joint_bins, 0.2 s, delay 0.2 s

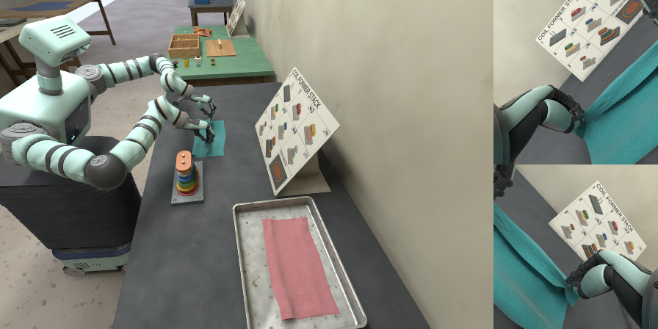R joints 101 53 -64 107 72 -99 107, 655 -79 852, 24 0 -97, 97 1 24, 0, tips 10 37 102, 18 40 105, 3 48 103. L joints 101 59 -66 110 72 -95 106, 656 116 852, 24 0 -97, -97 -1 -24, 0, tips 14 -38 102, 19 -48 105, 3 -47 103. Torso joints 75. Base. Camera 753 -830 1403, 6 74 -67, 100 -7 0

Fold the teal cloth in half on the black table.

122 125 126 122 111 138 126 0 128 128 128 128 128 128 128 128 128 122 124 127 122 111 137 127 0 128 128 128 128 128 128 128 128 128 128 128 128 128
